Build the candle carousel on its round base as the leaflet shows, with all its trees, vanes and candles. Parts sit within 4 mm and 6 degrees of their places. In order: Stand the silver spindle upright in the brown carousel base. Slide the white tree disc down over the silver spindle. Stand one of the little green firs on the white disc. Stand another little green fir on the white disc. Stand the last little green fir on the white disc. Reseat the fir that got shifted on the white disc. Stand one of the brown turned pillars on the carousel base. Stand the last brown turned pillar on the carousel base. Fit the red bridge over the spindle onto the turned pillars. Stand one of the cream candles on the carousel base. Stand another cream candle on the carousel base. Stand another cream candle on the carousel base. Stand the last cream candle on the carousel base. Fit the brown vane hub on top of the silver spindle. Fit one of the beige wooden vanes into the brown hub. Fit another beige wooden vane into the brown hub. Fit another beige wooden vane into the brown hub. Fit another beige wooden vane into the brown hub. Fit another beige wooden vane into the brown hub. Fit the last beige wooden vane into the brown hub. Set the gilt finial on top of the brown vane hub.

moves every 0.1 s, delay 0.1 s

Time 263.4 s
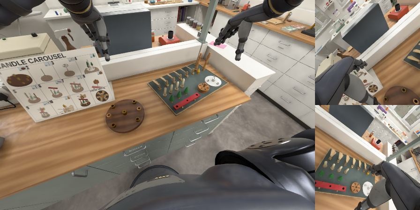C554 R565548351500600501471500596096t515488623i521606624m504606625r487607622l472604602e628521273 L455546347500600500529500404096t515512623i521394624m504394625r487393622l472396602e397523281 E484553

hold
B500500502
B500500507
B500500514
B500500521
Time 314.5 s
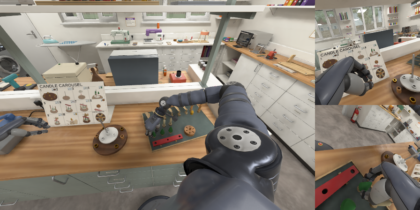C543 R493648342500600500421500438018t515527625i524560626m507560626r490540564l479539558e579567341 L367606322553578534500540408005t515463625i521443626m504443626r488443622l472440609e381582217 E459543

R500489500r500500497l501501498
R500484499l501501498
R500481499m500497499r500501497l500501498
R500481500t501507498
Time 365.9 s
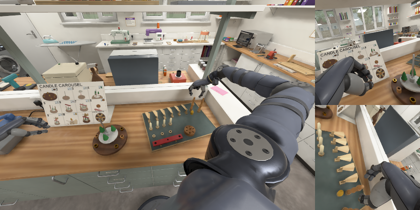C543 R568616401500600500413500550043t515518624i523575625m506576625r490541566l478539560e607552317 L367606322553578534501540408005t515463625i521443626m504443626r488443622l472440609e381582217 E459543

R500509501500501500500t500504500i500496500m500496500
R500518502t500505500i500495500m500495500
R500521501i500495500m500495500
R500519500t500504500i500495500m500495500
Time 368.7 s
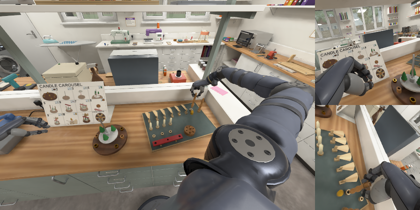C543 R568617402500600500414500550010t514531624i525557626m506556625r490541558l479541552e607553317 L367606322553578534501540408005t515463625i521443626m504443626r488443622l472440609e381582217 E459543

R492478497t502514496r500502499l500501499
R477477493
R462482489500499500500
R452490487500498500500
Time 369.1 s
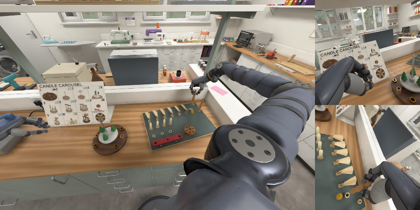C543 R563610400500600500414500550010t514531624i525557626m506556625r490543556l478542551e608552316 L367606322553578534500540408005t515463625i521443626m504443626r488443622l472440609e381582217 E459543

R449497486
R448501485500499500500
R449502485
R449502485500499500500
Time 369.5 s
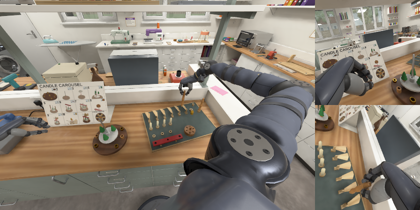C543 R542607394500600500413500549010t514531624i525557626m506556625r490543556l478542551e606552318 L367606322553578534501540408005t515463625i521443626m504443626r488443622l472440609e381582217 E459543

R448501485
R448501485500499501500
R448501485499499501500
R449501485
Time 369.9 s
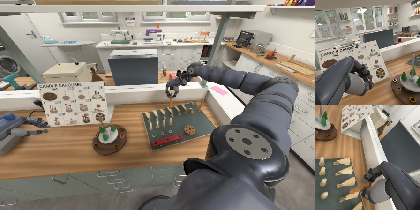C543 R520608388500600500412500547010t514531624i525557626m506556625r490543556l478542551e601553325 L367606322553578534500540408005t515463625i521443626m504443626r488443622l472440609e381582217 E459543

R449501485500499500500t503514496i497491497
R449500485e473503524
R449500485500499500500e470501524
R449500486
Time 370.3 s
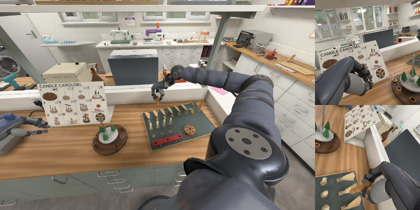C543 R497609381500600499411500546010t515531624i524558626m506556625r490543556l478542551e590556335 L367606322553578534500540408005t515463625i521443626m504443626r488443622l472440609e381582217 E459543

R448502485500498500500
R448501485
R449501485
R449501486500499501500
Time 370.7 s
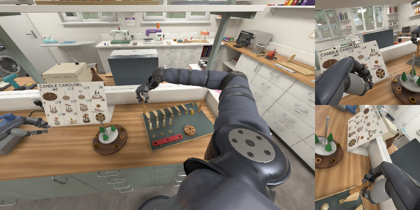C543 R475609375500600499410501544010t515531624i524558626m506556625r490543556l478542551e574557345 L367606322553578534501540408005t515463625i521443626m504443626r488443622l472440609e381582217 E459543

R449501485e456501514
R449501485e453499512
R449500485501499500500
R449501485
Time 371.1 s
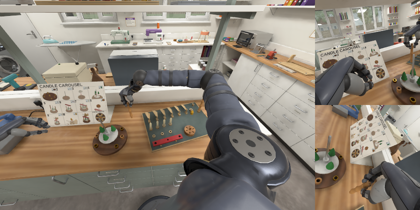C543 R452609368500600499410500543010t515531624i524558626m506556625r490543556l478542551e555558351 L367606322553578535501540409005t515463625i521443626m504443626r488443622l472440609e381582217 E459543

R449500486500499501500
R449501485i498489496
R449501485500499500500
R449501485t502516495e449500492
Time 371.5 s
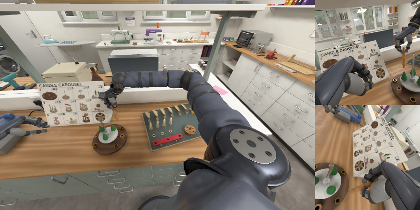C543 R430609362500600499409500542010t515531624i524558626m506556625r490543556l478542551e533559352 L367605322553578534501540408005t515463625i521443626m504443626r488443622l472440609e381582217 E459543

R449501485501499501500t502518495i497488496m500494498e449499489
R451501482501498501500t502519494e451500486
R457501477t502518494i497487495e458500485
R477500466500499501500m500494497
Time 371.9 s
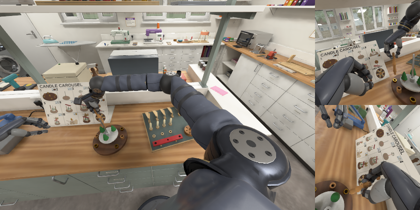C543 R408611355500600499408500540010t515532624i524558626m506556625r490543556l478542551e511560347 L367606322553578534501540408005t515463625i521443626m504443626r488443622l472440609e381582217 E459543

R499503459t502515495i498488495m500495497
R508508469t502517495i498487495m500494497
R508513484t502518494
R503511494t502516495i497489496m500495498
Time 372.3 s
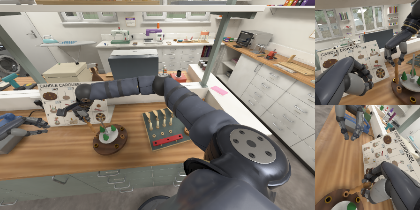C543 R404612341499600499408500539010t515531624i525557626m506556625r490543556l478542551e506560345 L367606322553578534501540409005t515463625i521443626m504443626r488443622l472440609e381582218 E459543

R500505498t502513496i497490496m500496498
hold
hold
R501499500500499500500
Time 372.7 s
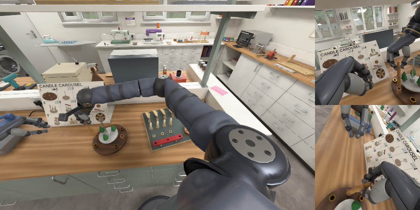C543 R404615339499600499408500539010t515531624i525557626m507556625r490543556l478542551e507562345 L367606322553578534501540408005t515463625i521443626m504443626r488443622l472440609e381582217 E459543

hold
R500501501
R500504501501500500500
R501505501
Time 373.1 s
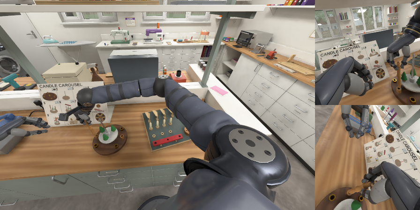C543 R404615339499600499408500539010t515531624i525557626m507556625r490543556l478542551e507562345 L367606322553578534501540408005t515463625i521443626m504443626r488443622l472440609e381582217 E459543

R501505500501500500500
R501505500
R501506499
R500506500
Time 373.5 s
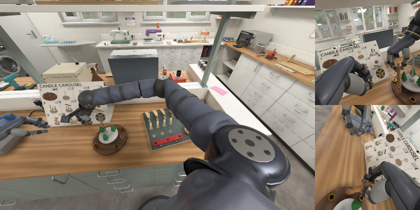C543 R404617339499600500408499539010t515531624i525557626m507556625r490543556l478542551e507563345 L367606322553578534501540408005t515463625i521443626m504443626r488443622l472440609e381582217 E459543

R500506500
R500505500
R500505500
R500505500
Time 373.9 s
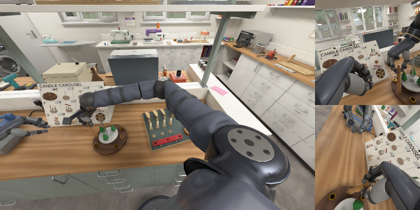C543 R405620339499600500408499539010t515531624i525557626m507556625r490543556l478542551e507564345 L367606322553578534501540408005t515463625i521443626m504443626r488443622l472440609e381582217 E459543

R500505500
R500504500
hold
hold
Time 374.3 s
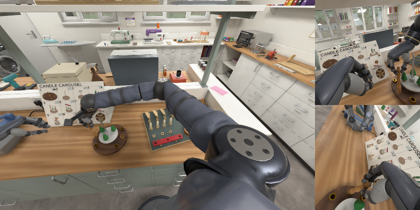C543 R404622339499600500408499539010t515531624i525557626m507556625r490543556l478542551e507566345 L367606322553578534501540408005t515463625i521443626m504443626r488443622l472440609e381582217 E459543

hold
R501500500500499500500t502509498i498494498m500498499
R500500500500498500500t500502500i500498500m500499500
Rt500499500i500501500m500501500
Rt500498500i500502500m500503500
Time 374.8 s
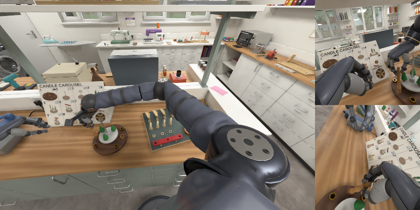C543 R404622339499600500407499537011t515530625i525558626m507556625r490543556l478542551e507566345 L367606322553578534501540408005t515463625i521443626m504443626r488443622l472440609e381582217 E459543

Rt500497500i500503500m500504500
Rt500495500i500507500m500507500r500500501l500500501
Rt500494500i499509499m500510500r500498504l500498504
Rt500498500r500499503l501497504
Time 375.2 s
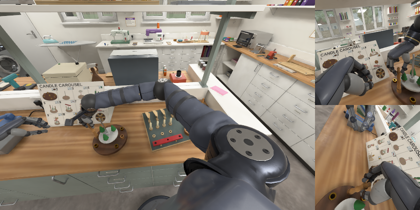C543 R404622339499600500407499537019t515527625i525562626m507561625r490543556l478542551e507566345 L367606322553578534501540408005t515463625i521443626m504443626r488443622l472440609e381582217 E459543

Rr500498506l500499503
Rr500500504l501498503
Rt500501500r500500504l501498503
Rr500500502l501499503
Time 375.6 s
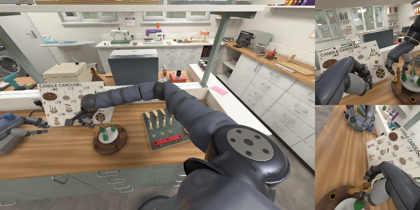C543 R404622339499600500407499537029t515524625i524569625m507569625r490541562l478540555e507566345 L367606322553578534501540408005t515463625i521443626m504443626r488443622l472440609e381582217 E459543

R500497500t500497500i500504500m500504500r500500502
R499488504t500493500i500507500m500507500r500500502
R498477511l500500501e500484502
R496471526r500499501e498484501
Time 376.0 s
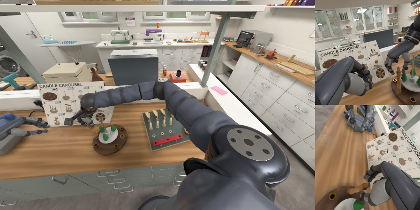C543 R404620340499600500407499537035t515522625i524572625m507572625r490541565l479539558e507565345 L367606322553578534501540408005t515463625i521443626m504443626r488443622l472440609e381582217 E459543

R497472538l500501501e499488501
R516482536e517490508
R538491527
R552497520
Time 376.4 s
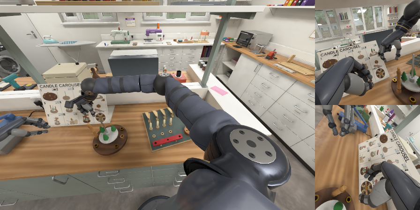C543 R406610353499600500407499537042t515518625i524576625m507576625r490540566l479539559e510559347 L367606322553577535501540409005t515463625i521443626m504443626r488443622l472440609e381582218 E459543

R556500515
R556502513
R554502512e553498504
R554502513e554497500
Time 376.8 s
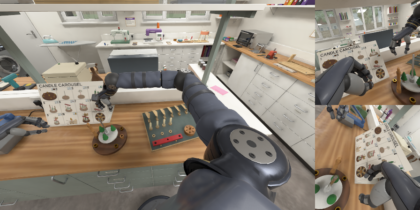C543 R428609360499600501407499537042t515518625i524576625m507576625r490540566l479539559e532559352 L367605322553578534500540409005t515463625i521443626m504443626r488443622l472440609e380582217 E459543

R554502513500499499500e551496497
R555502513
R555501513
R555500513
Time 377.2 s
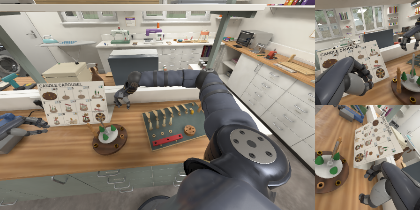C543 R452610366499600501407499536042t515518625i524576625m507576625r490540566l479539559e555557351 L367605322553578534501540408005t515463625i521443626m504443626r488443622l472440609e381582217 E459543

R555502512
R554502513
R554502513
R554501513
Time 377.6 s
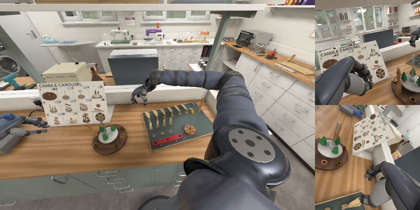C543 R476610372499600501407499536042t515518625i524576625m507576625r490540566l479539559e576557344 L367605322553578534500540409005t515463625i521443626m504443626r488443622l472440609e381582217 E459543

R554501513
R554501513
R555502513
R555502513
